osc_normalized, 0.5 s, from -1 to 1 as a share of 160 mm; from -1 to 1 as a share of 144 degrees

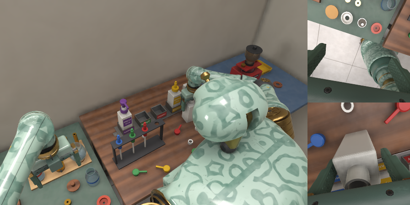R 497 -353 96, 0 0 -100, 20 98 0, 75. L 388 339 329, 0 0 -100, -1 -100 0, 110. Base. Camera -65 345 993, 55 -44 -71, -61 -79 2

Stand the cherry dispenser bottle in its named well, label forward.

[-0.002, 0.045, 0.093, 0.000, 0.001, -0.036, 0.05, 0.000, 0.000, 0.000, 0.000, 0.000, 0.000, -1.00, 0.000, 0.000, 0.000]
